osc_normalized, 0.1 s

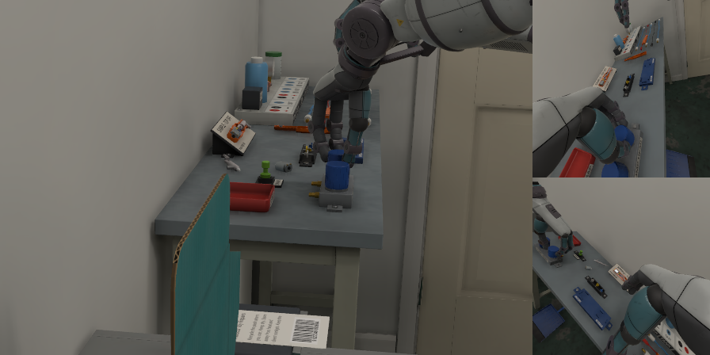R 593 -278 201, 0 0 -100, 100 0 0, 119, tips 21 -14 152, 30 130 154, 6 130 155. L 751 33 68, -1 1 -100, -33 94 1, 28, tips 21 -33 153, 34 -80 155, 9 -82 154. Base. Camera 1140 1418 418, -18 -95 -27, -98 18 3

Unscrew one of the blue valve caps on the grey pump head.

[0.000, 0.000, 0.000, 0.000, 0.000, 0.000, -1.00, 0.000, 0.000, 0.000, 0.000, 0.000, 0.000, 0.000, 0.000, 0.000, -0.003, 0.000, 0.000, 0.007, 0.007, 0.178, 0.78, 0.000, 0.000, 0.000, 0.000, 0.000, 0.000, 0.000, 0.000, 0.000, 0.000, 0.000, 0.000]
